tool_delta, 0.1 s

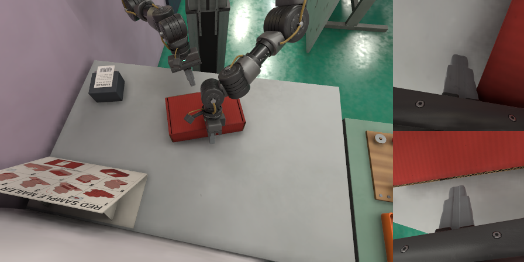R -56 680 502, 23 91 -34, -96 16 -22, 0. L 16 760 289, 0 91 -42, -15 41 90, 0. Base. Camera 798, -5 92 40, 100 6 0

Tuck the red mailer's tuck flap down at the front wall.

R504510497498500496501 L498500501502500500501 B500500500
